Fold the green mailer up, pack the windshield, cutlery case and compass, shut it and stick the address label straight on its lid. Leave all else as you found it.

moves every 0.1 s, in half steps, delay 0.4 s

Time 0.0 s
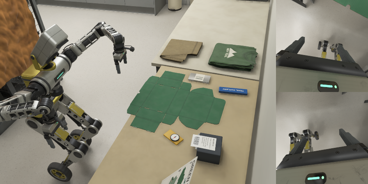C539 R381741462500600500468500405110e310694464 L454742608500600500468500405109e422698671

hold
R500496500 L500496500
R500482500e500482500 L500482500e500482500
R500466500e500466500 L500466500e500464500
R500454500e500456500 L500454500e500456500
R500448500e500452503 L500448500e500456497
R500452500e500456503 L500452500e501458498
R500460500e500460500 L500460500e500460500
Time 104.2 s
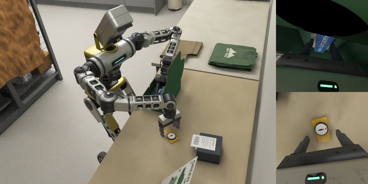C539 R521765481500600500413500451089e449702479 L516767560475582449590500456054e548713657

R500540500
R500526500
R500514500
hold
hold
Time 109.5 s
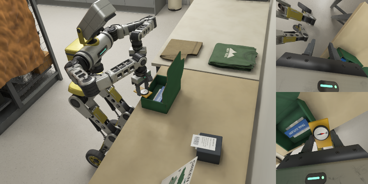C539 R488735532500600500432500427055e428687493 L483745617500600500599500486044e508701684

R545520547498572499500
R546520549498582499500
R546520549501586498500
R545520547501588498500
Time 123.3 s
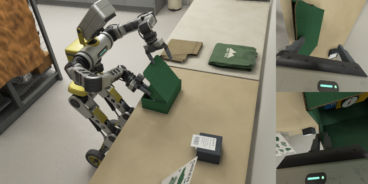C539 R498739536575555463545500589014e429682495 L520706563538591481581458459109e506676642

R518492394544492545500
R543506410542492541500
R555516434536492539500 L495508504499500502500
R562520459531494532500 L483520510501500506500
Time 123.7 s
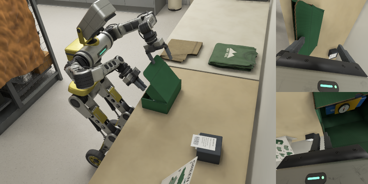C539 R491733532558578475543497590014e411677489 L520706563538591481581458460109e506675642

R566522477526494529500 L473530513502500507500
R569524483524496528500 L471536516504498508500
R576530504520496520500 L465556517508500513500
R587538524515498513540 L460576521509500519500
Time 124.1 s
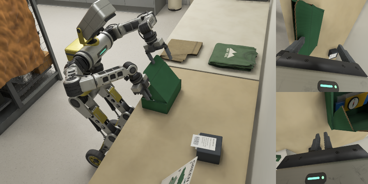C539 R500734514532595504542483589014e417682489 L519707563537591481581458460109e506676643

R584542554507500508540 L457594521512500524500
R576544583500500503538 L461606519514500528500
R566546600 L468612516514500528500
R557550606 L476612512514500525500
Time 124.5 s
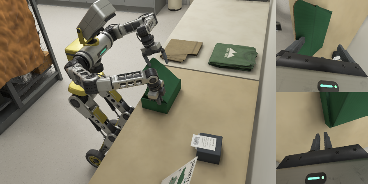C539 R514739512515597520542475587014e433686496 L513715566532594484584465459109e508679644

R543548593 L487600508504500508500
R526542573 L496580502492500484500
R511528545 L507554498485500469500
R506512519 L516536492483502465500
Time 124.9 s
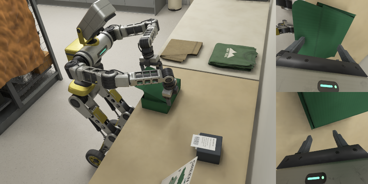C539 R531750532511597523542474587070e455695517 L504740570510599495589488456109e511694644

L524524488486502472500
L528514486492500484500
L511500495500498500500
R500502500502500501500 L479484512508500516500
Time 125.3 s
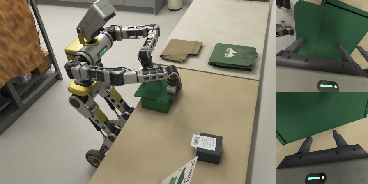C539 R536758546512597523543475587070e459699524 L504755571522597489587476457109e512699646

L455482524510500517500
L444494529
L455502521
L480504510500500500500
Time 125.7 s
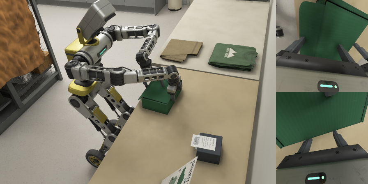C539 R537758545512597523543474587070e459699524 L506756569528595486585469458109e512700646

L496502502
hold
hold
L503504500496500495500
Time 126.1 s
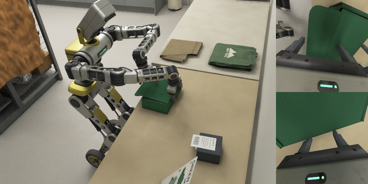C539 R537758546511597523543474587070e459699524 L496754574521597490587477457109e512699647

L507510498492500484500
L519510491493500482500
L532506484496500492500e500494500
L539496481494498491500
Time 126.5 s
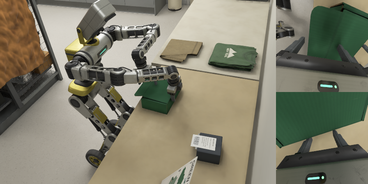C539 R537758546511597523543474587070e459699524 L496755574521597490587477457109e512699647

L532482484490500483500
L533472485
L536468484500498497500
L540470482502498507500
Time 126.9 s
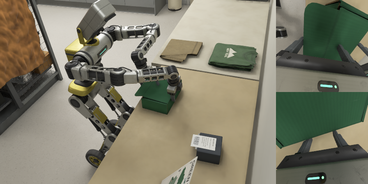C539 R537758545512597523543474586070e459699524 L500756572530594485584467458109e512699647

L541474481505498514500
L540484482507498518500
R494500508 L535494483509498519500
L524500488506500512500
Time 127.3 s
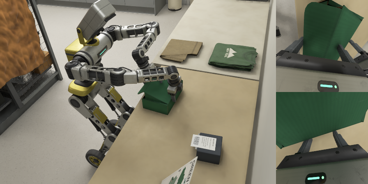C539 R537758544513597522544474586070e459699524 L506749569534592483582462458109e511695647

L512504494504500505500
hold
hold
L506494499496500492490
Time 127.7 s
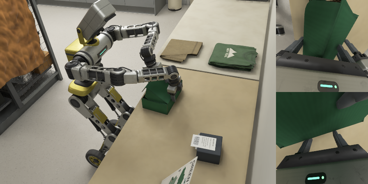C539 R537758545512597523544474586070e459699524 L512747566525596488586473457109e511695644

L510488497492500487490
L508494496496500495490
L512500494501500506484
L505512496507500515500
